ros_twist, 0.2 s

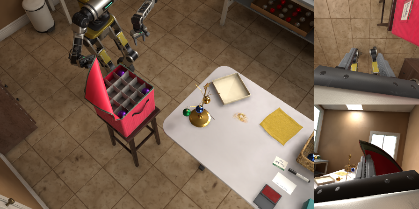R 413 -455 1175, 88 10 46, -8 -93 36, 2. L 434 -65 1006, 0 0 -100, -34 -94 0, 56. Base. Camera 1385 -1103 2569, -31 38 -87, 81 58 -3

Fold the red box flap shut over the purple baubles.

right_twist: {linear: {x: 0.009, y: 0.151, z: -0.091}, angular: {x: -0.74, y: 0.06, z: -0.02}}
right_gripper: {position: 0.000}
left_twist: {linear: {x: 0.000, y: 0.000, z: 0.000}, angular: {x: 0.00, y: 0.00, z: 0.00}}
left_gripper: {position: 0.056}
cmd_vel: {linear: {x: 0.000, y: 0.000}, angular: {z: 0.00}}
